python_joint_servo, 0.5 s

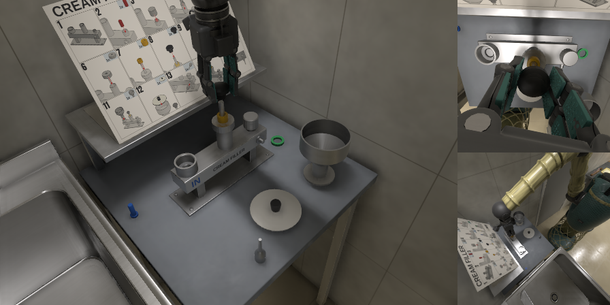R joints 150 4 -10 89 1 -62 10, 789 -349 270, -1 0 -100, -37 -93 0, 39. Torso joints 540. Camera 341 87 666, 51 -51 -69, -75 -66 -7
arm.servo_j([2.620, 0.072, -0.170, 1.546, 0.025, -1.076, 0.180])
arm.gripper.move(0.039)
torso.move(0.540)

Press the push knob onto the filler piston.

arm.servo_j([2.610, 0.072, -0.168, 1.558, 0.027, -1.053, 0.182])
arm.gripper.move(0.030)
